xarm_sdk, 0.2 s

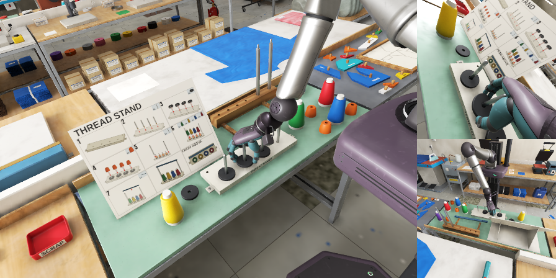R 446 181 40, 0 0 -100, 71 71 0, 50, tips 15 13 125, 24 78 125, 6 78 125, -10 43 56, -22 42 51. Base. Camera -110 528 690, 71 -29 -64, -46 -88 -11
arm.set_servo_cartesian([445.6, 181.1, 39.9, -179.9, 0.0, 135.0])
arm.set_gripper_position(443)
arm.move_thumb(15.2, 12.9, 124.6)
arm.move_index(24.0, 78.1, 125.2)
arm.move_middle(6.5, 77.7, 125.3)
arm.move_ring(-10.0, 43.1, 55.6)
arm.move_little(-22.1, 41.7, 50.9)
base.move(0.0, 0.0, 0.0)

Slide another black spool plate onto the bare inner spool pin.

arm.set_servo_cartesian([446.0, 180.9, 34.2, -179.9, 0.1, 135.0])
arm.set_gripper_position(310)
arm.move_thumb(15.9, 26.0, 122.5)
arm.move_index(23.5, 70.6, 124.2)
arm.move_middle(6.4, 71.3, 124.0)
arm.move_ring(-10.2, 43.4, 55.6)
arm.move_little(-21.5, 41.9, 51.3)
base.move(0.0, 0.1, 0.0)
